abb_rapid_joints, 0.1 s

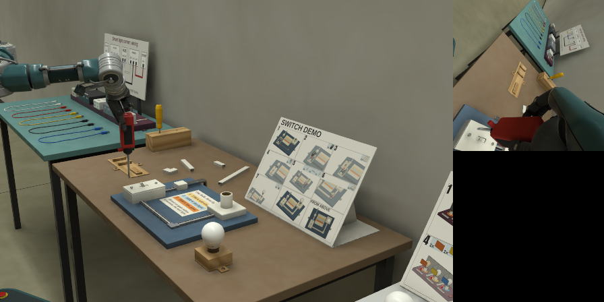R joints 92 137 -88 86 127 -85 -109, 111 -631 259, 24 -21 -95, 64 77 -1, 35, tips 24 17 124, 21 67 126, 4 66 125, -10 43 56, -22 42 50. Torso joints 778. Base. Camera -1173 -1685 688, 84 45 -31, 47 -88 -1
MoveAbsJ [92.4,137.0,-87.6,85.9,127.2,-85.2,-108.6], vmax, fine, tool0;
g_MoveTo 34.6;
Set_thumb [23.6,16.8,124.4];
Set_index [20.7,66.9,125.8];
Set_middle [3.6,65.8,125.0];
Set_ring [-9.8,42.7,55.8];
Set_little [-22.1,42.3,50.5];
Set_torso [778.2];
Set_base [0.0,0.0,0.0];

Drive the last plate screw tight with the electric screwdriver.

MoveAbsJ [92.6,136.6,-88.5,85.1,127.2,-87.5,-111.8], vmax, fine, tool0;
g_MoveTo 19.6;
Set_thumb [23.1,65.8,104.4];
Set_index [19.9,40.6,115.5];
Set_middle [5.5,45.4,115.1];
Set_ring [-10.0,42.8,55.7];
Set_little [-21.8,42.4,50.5];
